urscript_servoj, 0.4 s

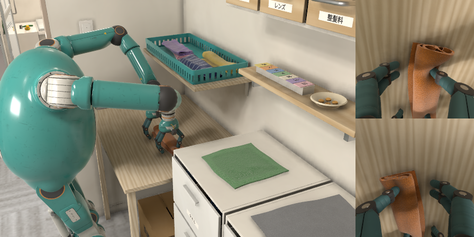R joints 84 35 -92 88 82 -65 -106, 447 -56 25, 2 3 -100, -100 1 -1, 63, tips 0 -41 145, 12 39 147, -12 39 147. L joints 102 35 -121 93 -80 42 72, 439 96 22, 1 -4 -100, 100 1 1, 63, tips 0 40 145, 12 -39 147, -12 -39 147. Torso joints 484. Base. Camera -68 -1414 868, 34 83 -43, 92 -39 -3
servoj([1.4585, 0.6066, -1.6100, 1.5423, 1.4289, -1.1350, -1.8562]) # right
rq_move(128) # right
set_thumb([0.000, -0.041, 0.145]) # right
set_index([0.012, 0.039, 0.147]) # right
set_middle([-0.012, 0.039, 0.147]) # right
servoj([1.7731, 0.6168, -2.1145, 1.6229, -1.3971, 0.7246, 1.2486]) # left
rq_move(128) # left
set_thumb([0.000, 0.040, 0.145]) # left
set_index([0.012, -0.039, 0.147]) # left
set_middle([-0.012, -0.039, 0.147]) # left
set_torso([0.484])
set_base([0.000, 0.000, 0.0000])

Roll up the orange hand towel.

servoj([1.4769, 0.6475, -1.6533, 1.7069, 1.2086, -1.1001, -1.6510]) # right
rq_move(114) # right
set_thumb([0.000, -0.045, 0.146]) # right
set_index([0.012, 0.042, 0.147]) # right
set_middle([-0.012, 0.042, 0.147]) # right
servoj([1.8522, 0.6139, -2.2008, 1.7778, -1.7282, 0.6341, 1.6108]) # left
rq_move(113) # left
set_thumb([0.000, 0.045, 0.146]) # left
set_index([0.012, -0.042, 0.147]) # left
set_middle([-0.012, -0.041, 0.147]) # left
